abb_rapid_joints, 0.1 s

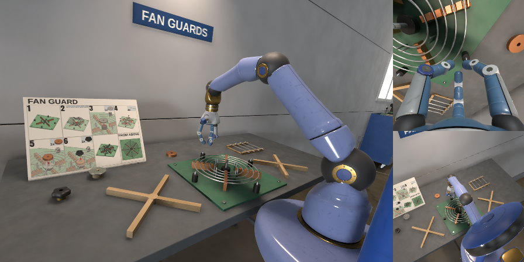R joints -12 40 -22 74 15 69 -10, 611 -7 110, 0 0 -100, 100 0 0, 17, tips 0 -17 147, 14 9 146, -14 8 147. Torso joints 514. Base. Camera -86 601 395, 77 -59 -25, -58 -81 10
MoveAbsJ [-12.2,40.4,-21.5,73.9,14.7,68.6,-10.0], vmax, fine, tool0;
g_MoveTo 17.4;
Set_thumb [0.0,-16.8,146.6];
Set_index [14.3,8.7,146.2];
Set_middle [-14.4,8.3,146.9];
Set_torso [513.7];
Set_base [0.0,0.0,0.0];

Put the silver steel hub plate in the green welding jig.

g_MoveTo 42.3;
Set_thumb [0.0,-35.8,152.6];
Set_index [30.3,17.7,152.2];
Set_middle [-30.4,17.3,151.9];
Set_base [0.1,0.1,0.0];
